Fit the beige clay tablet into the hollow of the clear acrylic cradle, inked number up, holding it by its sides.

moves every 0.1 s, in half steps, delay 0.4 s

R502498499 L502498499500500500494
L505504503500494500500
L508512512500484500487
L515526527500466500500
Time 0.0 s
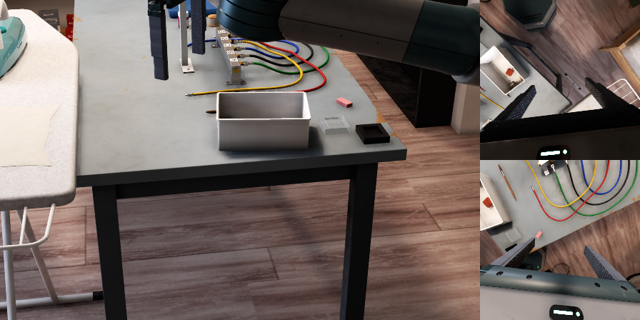C529 R565647732500600500544500590128e649591741 L471637596500600500456500410128e505581519

L520538541500450500485
L526548554500436500500
L529554562500428500484
L532556565501424502500
L532560565501422502485
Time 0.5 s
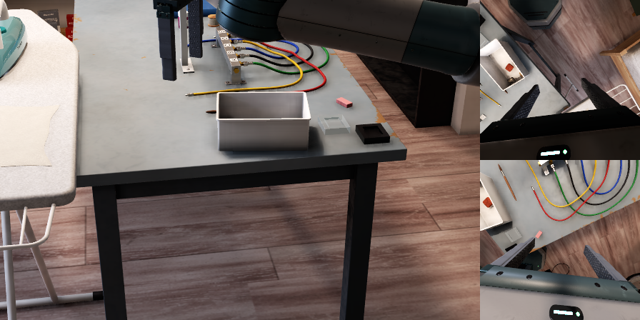C529 R565647732500600500544500590128e649591741 L472640600500600500469500405096e505582521

R502496496 L530560566501422502500
L530560566501422502485e502520564
L530558566503422500500
L530558566503422500485
L530558566502422499500
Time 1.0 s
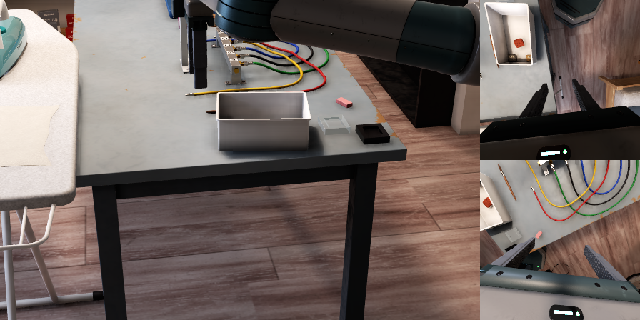C529 R565647732500600500544500590128e649591741 L478653614500600499524499403063e504586531

L532560565500422500485
L532560565501422502500
L532558565501422502489
L531556563501424502500
L527552559501430502495
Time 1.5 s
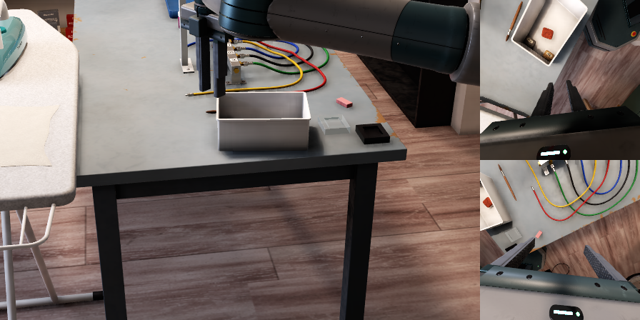C529 R565647732500600500544500590128e649591741 L485667629500600499575499433020e505591545

L523544549501442502500
L517532535501456502500
L510518521501472502500
hold
hold
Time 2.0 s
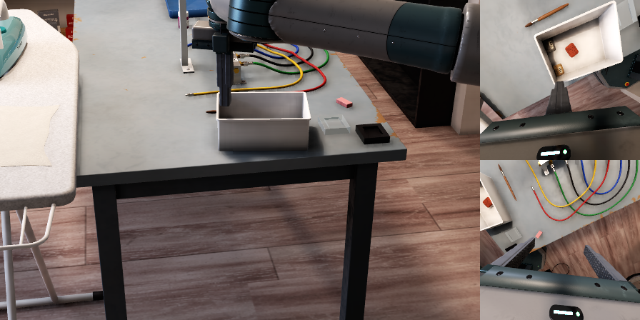C529 R565647732500600500544500590128e649591741 L491680644500600499599500485000e508598560

L502498499
L503498497502500499500
hold
hold
hold
hold
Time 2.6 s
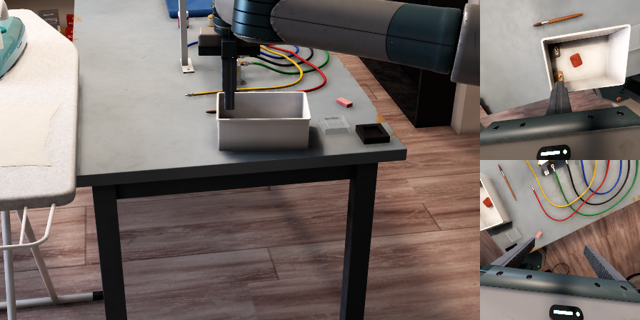C529 R565647732500600500544500590128e649591741 L492683648500600499600500501000e509601565

hold
L500496494
hold
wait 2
L503500497
L502514496
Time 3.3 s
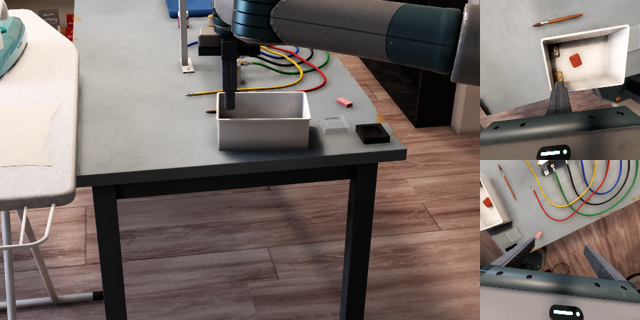C529 R565647732500600500544500590128e649591741 L493683648500600500600500501000e509601565

L500532497
L497554497
L497570497
L497572497
L499560498
L500542497
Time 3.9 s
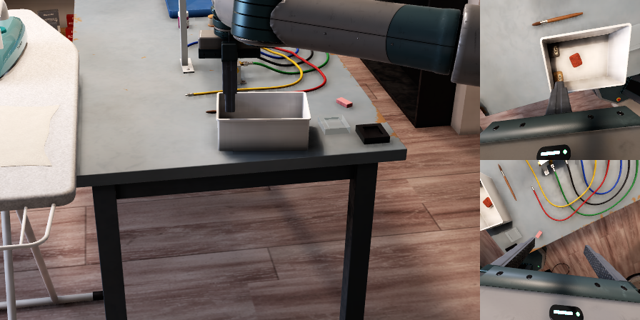C529 R565647732500600500544500590128e649591741 L493685647500600500600500501000e509602565

L502526499
L503518497
L502514499
L500508497
hold
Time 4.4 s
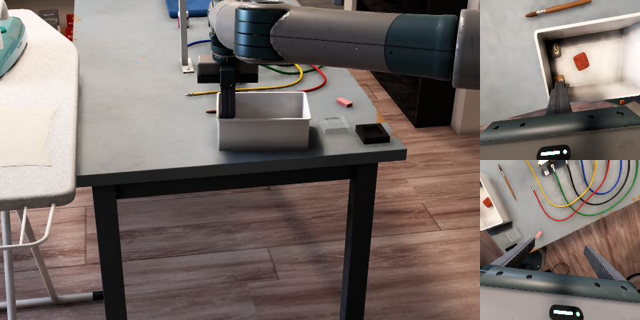C529 R565647732500600500544500590128e649591741 L492699647500600500600500501000e510611566

hold
L506502498
L511502498
L521504500
L528504499
L533504501e503496510
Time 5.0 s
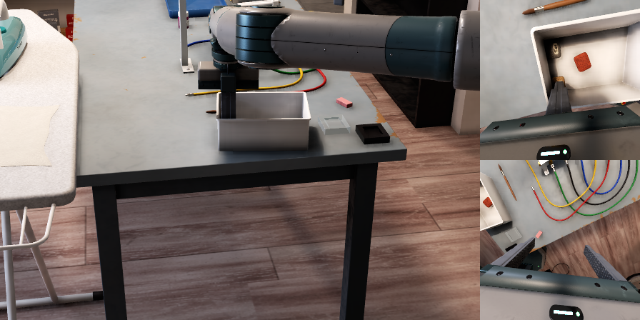C529 R565647732500600500544500590128e649591741 L492702648500600500600500501000e510613567

L533504501500500500500e503496510
L530504501
L526502499
R500498497 L517496498
L509490498500500500523
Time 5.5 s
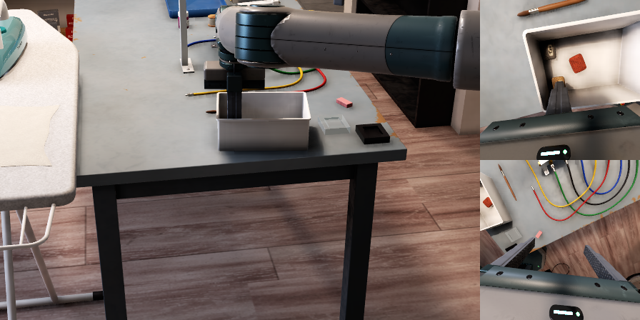C529 R565647732500600500544500590128e649591741 L496702648500600500600500501000e510612567

L497484497
L492482497500500500533
hold
L497494497
hold
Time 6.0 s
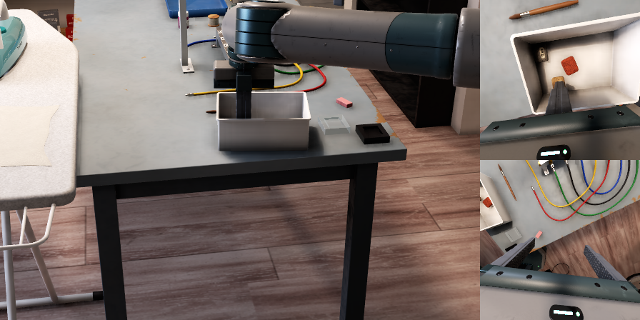C529 R565647732500600500544500590128e649591741 L500702649499600500600501501013e510610567

hold
hold
L503506500
L503516500502500499500
L503522500
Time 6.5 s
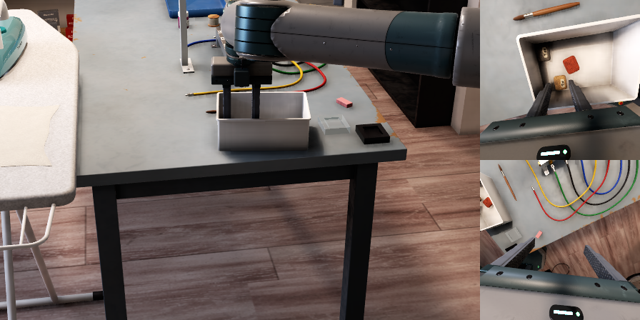C529 R565647732500600500544500590128e649591741 L499700649500600500600500501046e510609567

L502522499
L502514499
hold
hold
L500498497500500500484
hold
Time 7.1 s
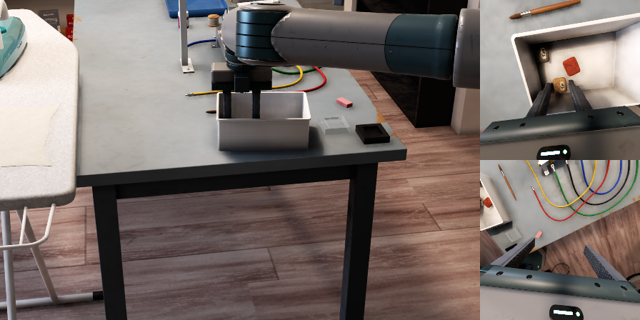C529 R565647732500600500544500590128e649591741 L499704649500600500600500501046e510612567

hold
hold
hold
hold
L503482497
